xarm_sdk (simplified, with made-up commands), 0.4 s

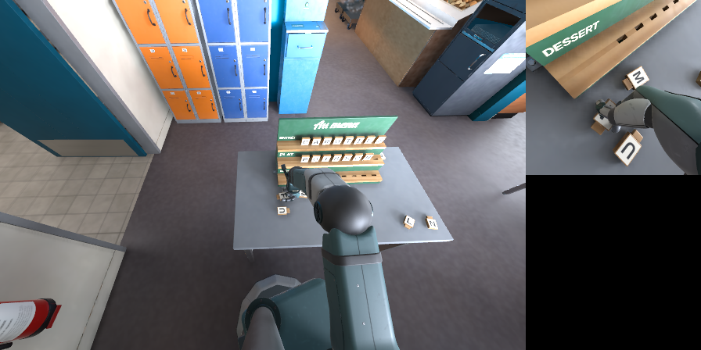R 184 556 15, -59 12 -80, 78 -16 -60, 0, tips 55 60 109, 21 42 64, 5 45 114. Base. Head 70 58. Camera -36 239 828, 18 50 -84, 94 -34 0
arm.set_servo_cartesian([184.5, 556.3, 15.0, -143.0, -0.1, 78.2])
arm.set_gripper_position(0)
arm.move_thumb(54.8, 60.5, 109.1)
arm.move_index(20.5, 41.9, 63.9)
arm.move_middle(5.0, 44.7, 113.5)
base.move(0.0, 0.0, 0.0)
head.move(69.9, 57.6)

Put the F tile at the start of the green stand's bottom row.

arm.set_servo_cartesian([184.2, 556.0, 31.4, -143.0, 0.0, 78.2])
arm.set_gripper_position(2)
arm.move_thumb(49.2, 64.6, 108.5)
arm.move_index(20.5, 41.8, 64.0)
arm.move_middle(5.0, 44.6, 113.8)
base.move(-0.2, 0.0, 0.0)
head.move(69.8, 57.6)
